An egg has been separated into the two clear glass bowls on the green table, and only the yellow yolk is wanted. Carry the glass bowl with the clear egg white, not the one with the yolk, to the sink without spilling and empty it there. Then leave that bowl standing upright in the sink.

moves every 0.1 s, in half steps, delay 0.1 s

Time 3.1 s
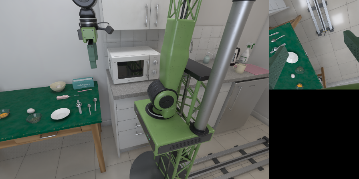C531 R455554390500600500518500402104e553432407

hold
R493506502
R480516507501500501493
R457532512504500501500
R436548517507498501495
R419560521507498501500
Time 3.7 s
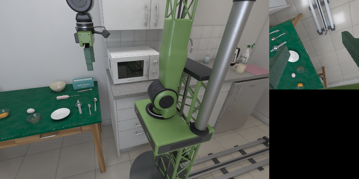C531 R446561392500600503519503402092e540431404

R415564522509498502495
R413566524509498502500
R410566524509498502495
R410566524509498502500
R412566522509498505495
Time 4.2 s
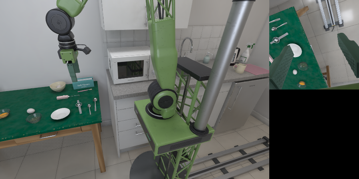C531 R423579399499599510520510403082e505434401

R412566522509498505500
R412564525509498502495
R410566524509498502500
R412566522507498504495
R412566522509498505500
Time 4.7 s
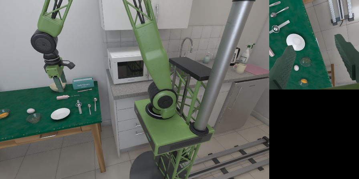C531 R399597405496598518522518404066e472444399

R413566524510496504495
R413568524509496502500
R413568524507498504495
R413568524507498504500
R413566521510498504495
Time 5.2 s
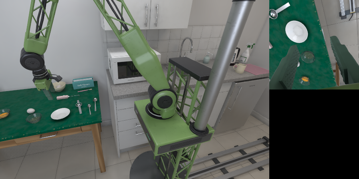C531 R376615412494597525523525406056e444458399

R413568521510498504500
R415568522507498504495
R415570522507498504500
R415570522509498502496
R415570522509498502500
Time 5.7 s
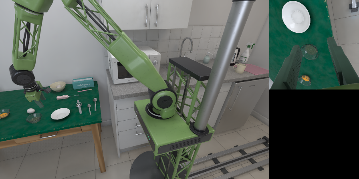C531 R355633417492595531524532408043e424473400

R416572524507498504495
R419574521509498505500
R420576519509498505497
R427578517507498504500
R434578519506498503500
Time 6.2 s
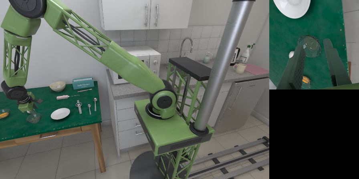C531 R332656423489592538525540412033e400499401

R451566512504498501500
R471546506
R487524502
R497510500501500501500
hold
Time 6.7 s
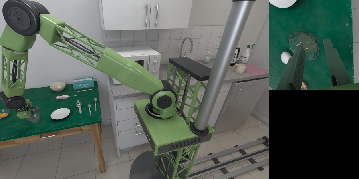C531 R324667425489591540525542413033e392511401

R500498500
hold
hold
R489510501
R475522504
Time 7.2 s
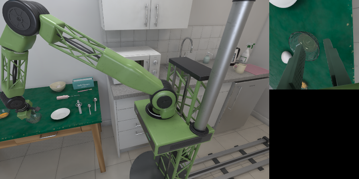C531 R324667425489591540525542413033e391511401

R462536506
R457542509501498501497
R461548513
R470550516
R481546518499500501500
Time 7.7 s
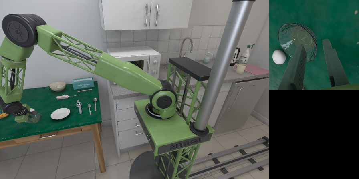C531 R314679428488590541526543413030e384524403

R489540517
R496526513
R499516507500500500497
hold
R500502500500500500497
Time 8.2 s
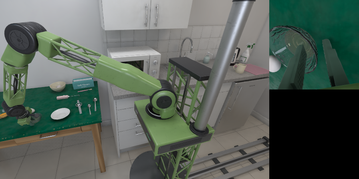C531 R312686431488591540526542413028e381530405

R499500499501500501473
hold
R500500500
hold
hold
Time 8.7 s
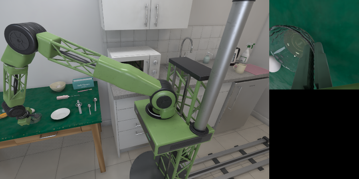C531 R312686431488590541525543413005e381530405

hold
hold
hold
R500490500
R501476499
R504454496
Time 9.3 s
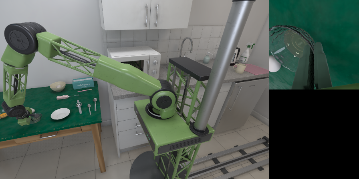C531 R312685431488590541525543413004e381530405

R509438490500502500500
R524430473500506500500
R539430457500508500500
R551438444500512500500
R561448436501514499500
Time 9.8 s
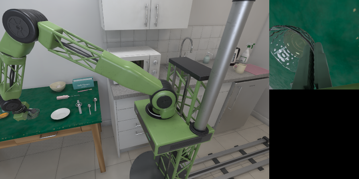C531 R319668424489591541521542412004e391512399

R565458429500516497500
R567464426499516499500
R570468426500516500500
R570472423501516499500
R571476422501516499500
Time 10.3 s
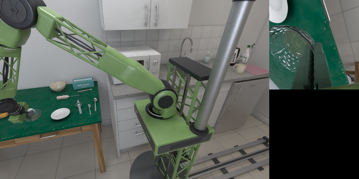C531 R335658407494591542510542410004e399502387

R571478422499516499500
R571480422499516499500
R573482420501518499500
R573484420501518499500
R573482420500516500500
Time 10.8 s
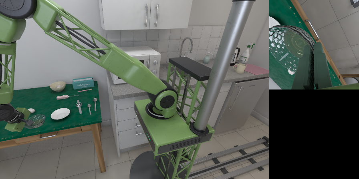C531 R356651383502590543495543410004e410492369

R573482420499516499500
R573484420499518499500
R571484419500518500500
R573484420501516499500
R573484417500516497500
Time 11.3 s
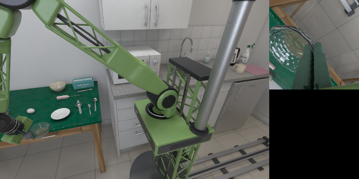C531 R374647364507591541482542411004e419487357

R571484422499516499500
R565484429500516500500
R554488438501514499500
R538492456500510497500
R524494473
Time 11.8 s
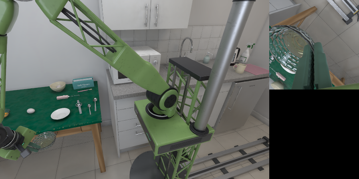C531 R393643343514591540469542415004e430483343

R511496488500502500500
hold
hold
hold
R500500500
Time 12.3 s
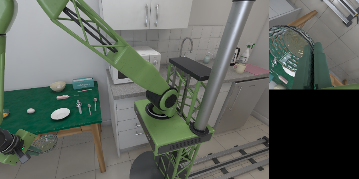C531 R395642340515591539468542415004e431482342

B498500499
B495500498
B491500496
B487500494
B484500492
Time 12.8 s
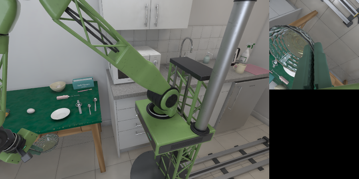C531 R397642342515591539467542416004e434482344

B480500490
B476500489
B473499487
B469498486
B466499484
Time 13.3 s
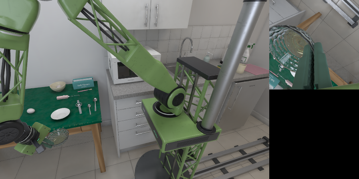C531 R405642351517591539464542417004e441482351

B462499482
B459497481
B456496480
B453495478
B450494477
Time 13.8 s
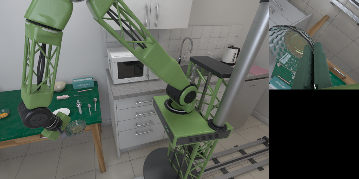C531 R422642368519591537458542419004e458482366

B447493476
B444492475
B441491473
B439488472
B437486472
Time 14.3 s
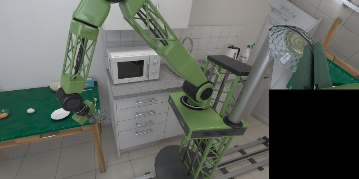C531 R446642392523591536451542424004e482482386

B436485471
B434483470
B432482469
B431480469
B431477469
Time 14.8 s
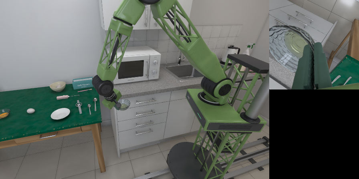C531 R483642424527591532442542430004e521482417

B431475468
B431473467
B431471467
B431469468
B431468468
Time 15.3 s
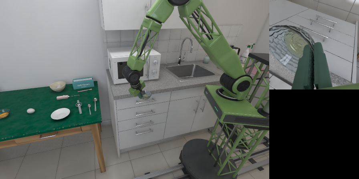C531 R521642457531591529434542438004e559482446

B432467468
B435464468
B437463468
B437463468
B439462469
